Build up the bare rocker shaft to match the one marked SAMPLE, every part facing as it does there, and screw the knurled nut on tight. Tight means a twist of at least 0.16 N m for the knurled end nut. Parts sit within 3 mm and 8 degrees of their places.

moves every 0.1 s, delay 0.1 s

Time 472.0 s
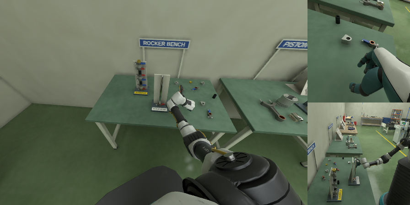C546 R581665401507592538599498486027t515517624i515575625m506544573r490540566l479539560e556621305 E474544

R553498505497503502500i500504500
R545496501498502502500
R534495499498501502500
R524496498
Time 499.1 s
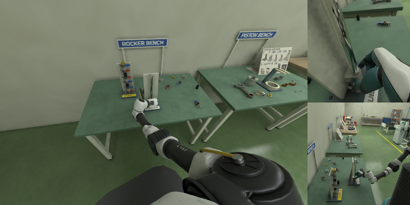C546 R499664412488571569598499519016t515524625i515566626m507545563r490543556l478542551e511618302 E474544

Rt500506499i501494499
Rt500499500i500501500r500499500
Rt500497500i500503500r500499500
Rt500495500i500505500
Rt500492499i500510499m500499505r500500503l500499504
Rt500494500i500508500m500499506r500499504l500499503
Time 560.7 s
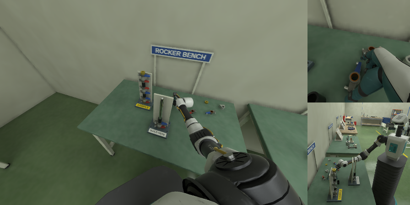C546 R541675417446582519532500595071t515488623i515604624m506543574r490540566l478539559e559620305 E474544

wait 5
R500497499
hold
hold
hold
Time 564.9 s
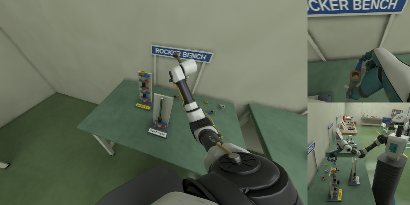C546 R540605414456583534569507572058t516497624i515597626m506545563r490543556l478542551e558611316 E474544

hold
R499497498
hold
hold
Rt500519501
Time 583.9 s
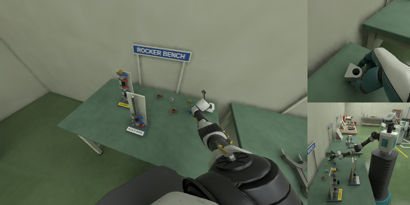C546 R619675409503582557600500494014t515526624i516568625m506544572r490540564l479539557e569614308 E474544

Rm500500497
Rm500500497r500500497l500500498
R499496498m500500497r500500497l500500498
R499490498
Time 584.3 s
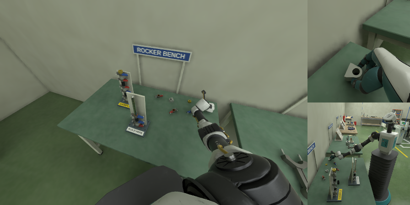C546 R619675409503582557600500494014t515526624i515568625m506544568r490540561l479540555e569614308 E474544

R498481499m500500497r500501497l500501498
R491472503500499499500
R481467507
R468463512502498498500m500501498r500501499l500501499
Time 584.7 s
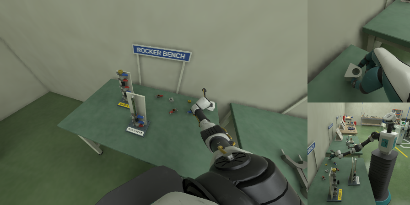C546 R617669409503582557600500495014t515526624i515568625m506544565r490541557l479541552e572615305 E474544

R458461515503498497500
R452461516503498496500
R451459516503498496500r499501499l500500499
R451458514504498496500
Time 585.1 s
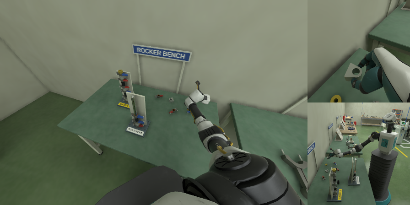C546 R602654415505580560600496497015t515526624i515568625m506545563r490542557l478542551e568616306 E474544

R453458511505499497500
R453458509505498497500
R456460507504498497500
R461465505503498498500
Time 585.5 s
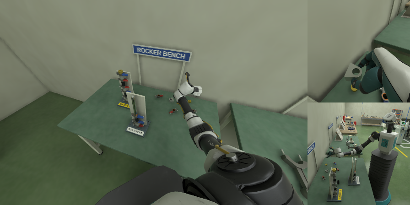C546 R582637421508576565600491499015t515526624i515568625m506545563r490542556l478542551e558616310 E474544

R467471504503498498500
R476480502502498499500
R485487501502498499500
R493492500
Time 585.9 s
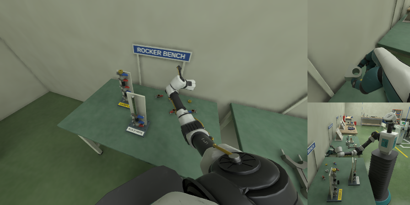C546 R568625423508573568599488501015t515526624i515568625m506545563r490542556l478542551e549616313 E474544

hold
hold
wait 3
R499499499
hold
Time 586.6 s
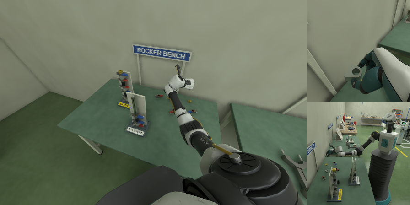C546 R567625423507573568599488502015t515526624i515568625m506545563r490542556l478542551e548616313 E474544

hold
Rt501520495r500501500
R500498498
hold
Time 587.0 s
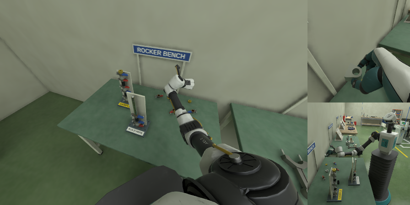C546 R567625423507573568599488502015t515526624i515568625m506545563r490543556l478542551e548616313 E474544

B499505498
B496513495
R498496497500500500500 B493522491
B490531487
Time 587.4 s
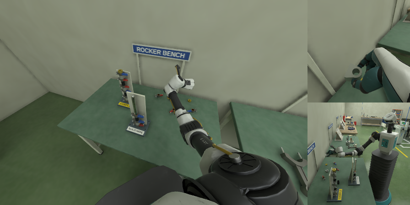C547 R566626422507573568599488502015t514526624i515568625m506545563r490543556l478542551e548616312 E474544

B488539483
B486546480
B484552478
B483557476
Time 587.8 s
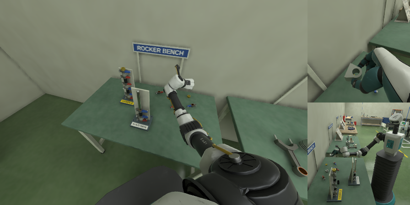C547 R566625423507573568599488502015t514526624i515568625m506545563r490543556l478542551e547616312 E474544

B483559475
B482561474
B482561474
B482561474
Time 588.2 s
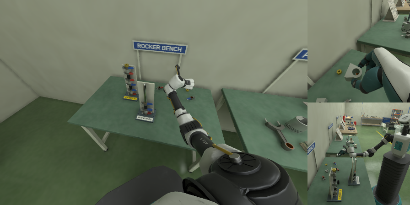C546 R567625423507573568599488502015t514526624i515568625m506545563r490543556l478542551e548616313 E474544

B483558475
B484553477
B485548480
B487540483
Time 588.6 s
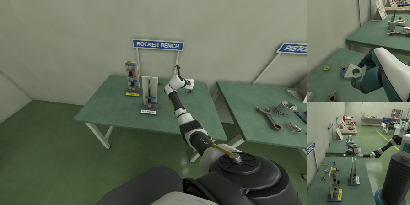C546 R567625424507573568599488502015t514526624i515568625m506545563r490543556l478542551e549616314 E474544

B490532486
B493524490
B496515494
hold
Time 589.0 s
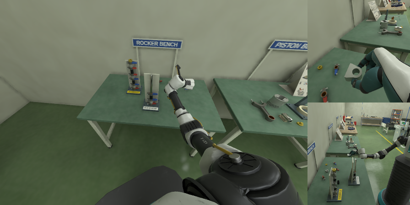C546 R568625424507573568599488502015t514526624i515568625m506545563r490543556l478542551e550616315 E474544

hold
hold
hold
hold
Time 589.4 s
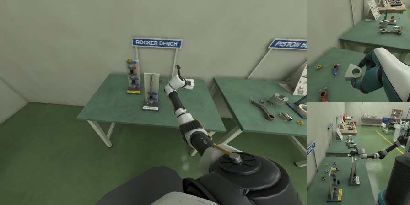C546 R567625423507573568599488502015t514526624i515568625m506545563r490543556l478542551e548616313 E474544

hold
hold
hold
hold
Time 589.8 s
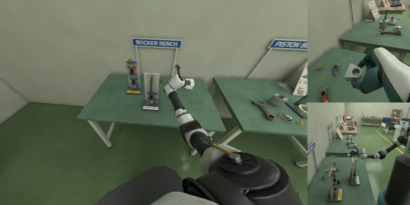C546 R567625423507573568599488502015t514526624i515568625m506545563r490543556l478542551e548616313 E474544

hold
R498497499
R492495500
R485491501500501501500
R474485503
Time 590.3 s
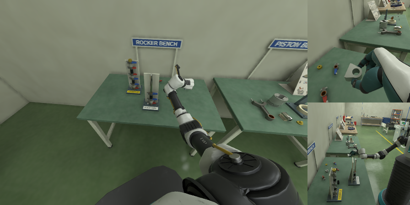C546 R566625423507573568599488502015t514526624i515568625m506545563r490543556l478542551e547615313 E474544

R465479504500501500500
R456472503500501498500
R451465501501500496500
R450460497503500495500
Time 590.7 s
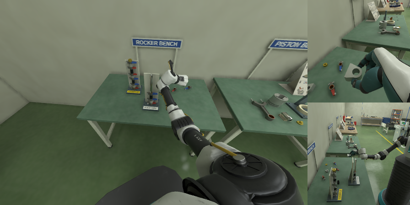C546 R550616425509573568599487501015t514526624i515568625m506545563r490543556l478542551e531610318 E474544

R452458492503500495500
R452458487503500496500
R453460484502501498500
R450467483499503502500
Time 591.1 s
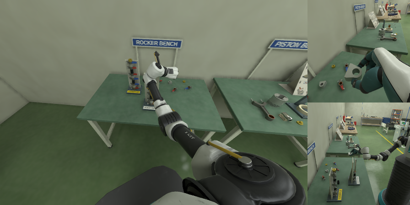C546 R530599422514570571598481500015t514526624i515568625m506545563r490543556l478542551e516604318 E474544

R449475485496504507500
R452483488494504510500
R457489489493504510500
R464493490492503509500
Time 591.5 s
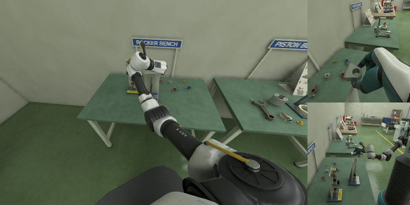C546 R512591417511574566599488496015t514526624i515568625m506545563r490543556l478542551e506595319 E474544

R471495491493502508500
R480499493495502506500
R487502495497501503500
R494501497498500501500
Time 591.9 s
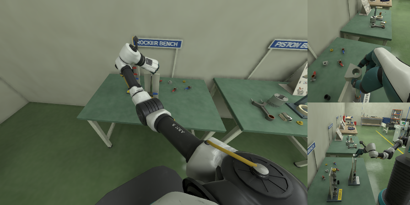C546 R499590413505581558600499492015t514526624i515568625m506545563r490543556l478542551e498585320 E474544

hold
R499498498
hold
hold
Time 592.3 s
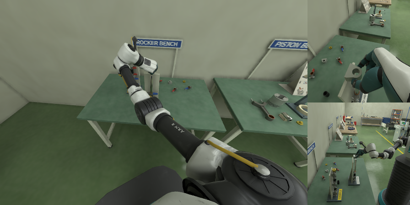C546 R498591412505582557600500492015t514526624i515568625m506545563r490543556l478542551e498585320 E474544

hold
R499502498503501500500t502520494
R499507498506502501500
R499508497
R499505498503500500500
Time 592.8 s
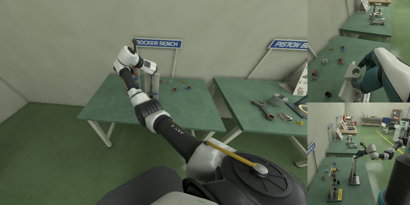C546 R498593413505579561600501491015t514526624i515568625m506545563r490543556l478542551e498587318 E474544

R499504498
R499505498
R500504498
R500504498
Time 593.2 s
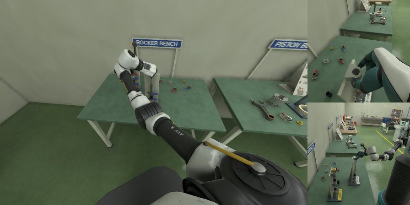C546 R498596412505578562600501491015t514526624i515568625m506545563r490543556l478542551e498590317 E474544

hold
hold
hold
R499504499
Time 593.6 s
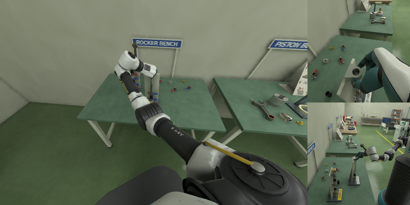C546 R498597412505578562600501491015t514526624i515568625m506545563r490543556l478542551e498591317 E474544

R499511499
R500520498
R500528499
R499539499
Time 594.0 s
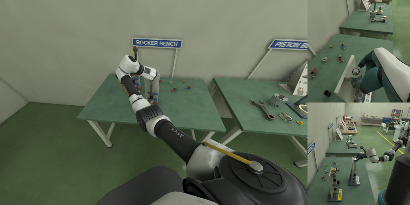C546 R498605413505578562600501491015t514526624i515568625m506545563r490543556l478542551e499594316 E474544

R499547499
R499551498t503520494
R500549498
R500538499
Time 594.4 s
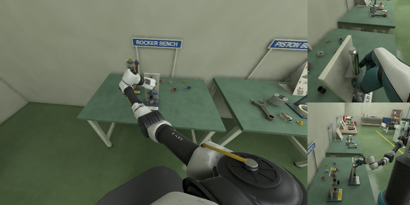C546 R497624413505578562600501491014t514527624i515568625m506545563r490543556l478542551e500599313 E474544

R499526499
R499516498
R500510498
R500504499
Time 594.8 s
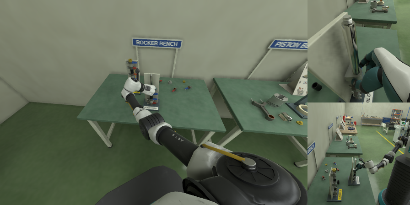C546 R497635413505578562600501491014t514527624i515568625m506545563r490543556l478542551e501602312 E474544

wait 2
Rt502515496i502485496
Rt501505499i501495499
Rt500499500i500501500
Rt500497500i500503500
Rt500495500i500505500
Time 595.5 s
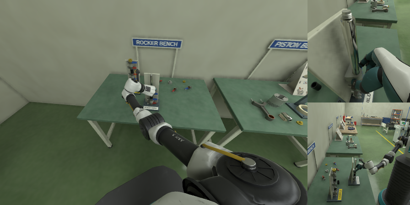C546 R497636413505578562600501491016t514526624i515569625m506545563r490543556l478542551e501602312 E474544

Rt500491500i500508500m500499505r500498504l501499504
Rt501493500i501505500m500498507r500499503l500499503
Rt501496500i500502500m500498507r500498507l501498506
R499497497m500500506l500499503
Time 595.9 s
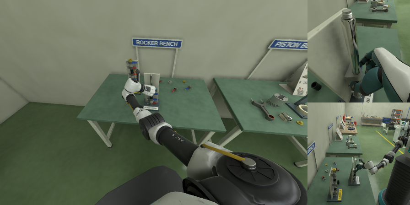C546 R497636413505578562600501491027t514518624i515577625m506543567r490541559l478541553e502602312 E474544

R499494492m500501504r500500504l500500503
R499489485t500495500i500506500m500501503r500500502l500500502
R500483476500501500500t500483500i500518500r500500502
R505481470499502500500t500476500i500522500
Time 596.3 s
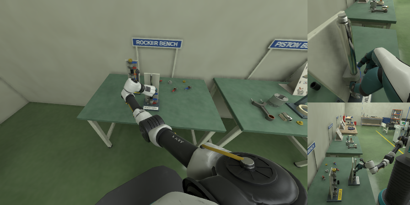C546 R497633409505578562600501491032t515514624i515580625m506543574r490541564l478540558e501607308 E474544

R524491472498505500500i500517500l501500501
R544504477497507500500i500509499r500500501
R557513481496508500500
R559514483497507499500l500500501
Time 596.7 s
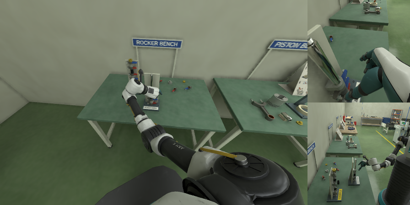C546 R510632399509580559599501484065t515492624i515601625m506543574r490541566l479539559e510617303 E474544

R559515484497506499500
R559515484497504499500
R559514485498502498500
R560515487498501498500
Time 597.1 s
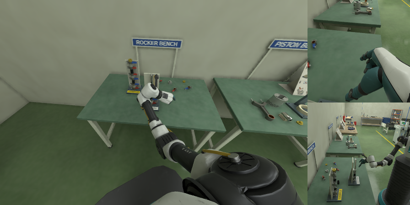C546 R532638393513582555597500477065t515492624i515602625m506543574r490541566l479539560e522624300 E474544

R561515490498499497500
R562515493498497497500
R561515496499495497500
R561514500499493497500
